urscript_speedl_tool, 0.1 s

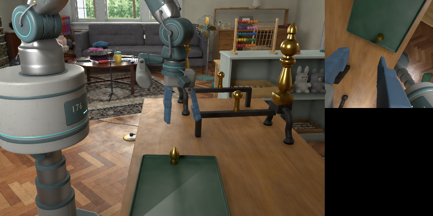R 23 320 802, -6 100 1, -99 -6 -9, 71. Base. Camera 439, 0 34 94, 100 0 0

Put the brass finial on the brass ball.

speedl(in_tool([0.168, 0.035, 0.102, -0.04, 0.06, 0.01]), a=5)
rq_move(55)
set_base([0.000, 0.000, 0.00])
